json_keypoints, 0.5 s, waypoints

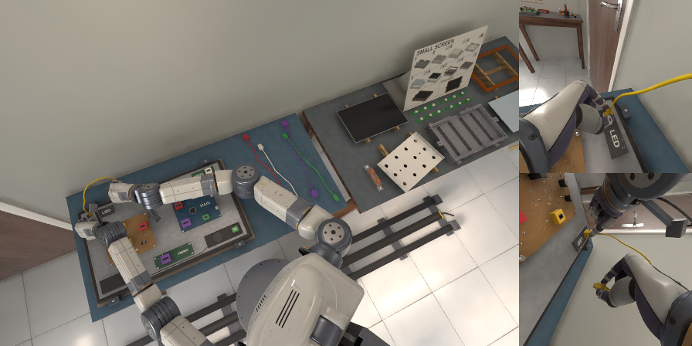R 789 24 133, 67 -31 -68, 50 86 10, 3, tips 17 33 124, 16 58 126, 6 45 62, -10 43 56, -22 42 51. L 833 180 69, 59 -34 -74, -51 -86 0, 0, tips 16 -37 123, 16 -59 125, 7 -45 63, -10 -43 56, -22 -42 51. Base. Camera 203 11 1166, 18 -32 -93, -81 -59 4
{"right": {"points": [708.8, 62.1, 214.0, 783.1, 14.6, 131.8, 794.6, 34.2, 134.1], "thumb": [17.2, 33.5, 124.4], "index": [15.8, 57.7, 125.6], "middle": [6.5, 45.0, 62.4], "ring": [-10.5, 43.3, 55.7], "little": [-22.1, 42.1, 51.1]}, "left": {"points": [762.9, 221.3, 157.1, 828.2, 171.8, 68.8, 838.4, 189.2, 68.9], "thumb": [16.0, -36.7, 123.3], "index": [15.7, -59.0, 125.0], "middle": [6.7, -44.7, 62.8], "ring": [-10.5, -43.1, 55.8], "little": [-22.1, -42.2, 51.0]}, "base": [0.0, 0.0, 0.000]}

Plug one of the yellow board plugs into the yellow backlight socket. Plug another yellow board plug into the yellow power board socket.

{"right": {"points": [710.5, 62.2, 212.6, 785.4, 15.9, 130.5, 795.4, 33.0, 132.4], "thumb": [17.2, 42.7, 121.6], "index": [17.5, 47.7, 122.4], "middle": [6.4, 45.1, 62.4], "ring": [-10.7, 43.6, 55.4], "little": [-21.7, 42.1, 51.3]}, "left": {"points": [763.8, 222.4, 151.7, 828.0, 171.8, 63.3, 838.6, 189.3, 63.4], "thumb": [17.4, -50.7, 118.3], "index": [18.8, -43.9, 119.9], "middle": [6.6, -44.8, 62.8], "ring": [-10.7, -43.4, 55.5], "little": [-21.7, -42.2, 51.1]}, "base": [-0.1, -0.2, 0.000]}
